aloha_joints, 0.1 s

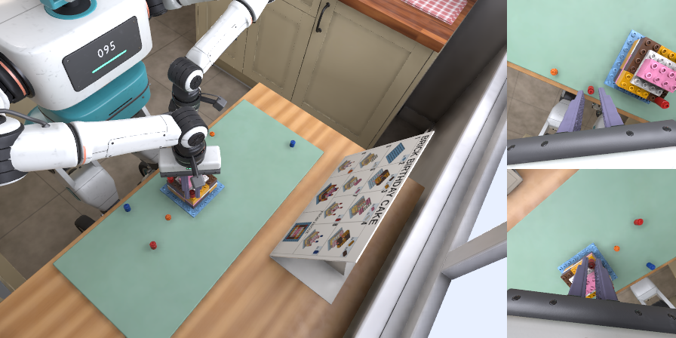R joints 119 18 -119 99 -65 69 116, 438 -65 95, 0 0 -100, -73 -68 0, 14. L joints 113 24 -112 125 -79 68 125, 316 68 58, 0 0 -100, 50 -86 0, 30. Torso joints 274. Base. Camera 723 -365 866, -22 50 -84, 82 56 12
[1.971, 0.415, -1.960, 2.185, -1.384, 1.188, 2.189, 0.24, 2.069, 0.318, -2.074, 1.724, -1.126, 1.206, 2.020, 0.11, 0.274, 0.000, 0.000, 0.000]

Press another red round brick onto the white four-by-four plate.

[1.971, 0.415, -1.959, 2.185, -1.384, 1.188, 2.190, 0.24, 2.066, 0.320, -2.077, 1.729, -1.128, 1.193, 2.042, 0.00, 0.274, 0.000, 0.000, 0.000]
